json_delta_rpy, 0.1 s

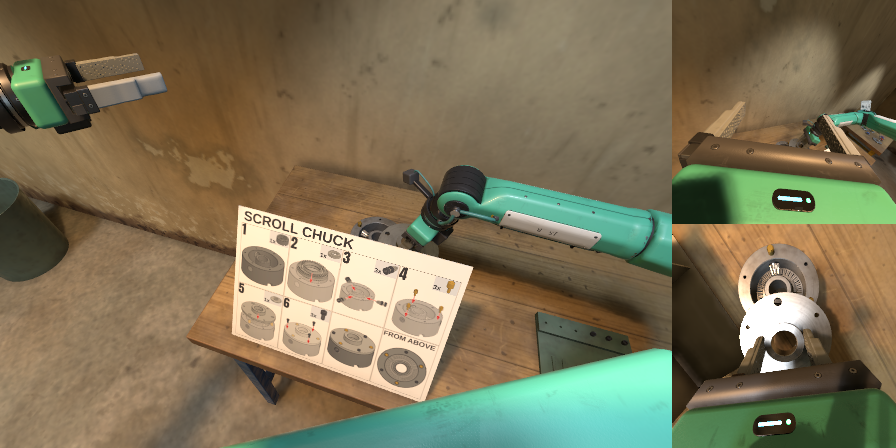R 523 -262 114, 24 19 -95, 61 -79 0, 56. L 577 149 508, 43 -90 -7, -89 -44 14, 110. Base. Camera 132 -16 691, 63 -12 -77, -19 -98 0

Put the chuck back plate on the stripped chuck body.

{"right": {"position": {"x": 4.0, "y": 3.8, "z": -0.1}, "grip": 0.41}}
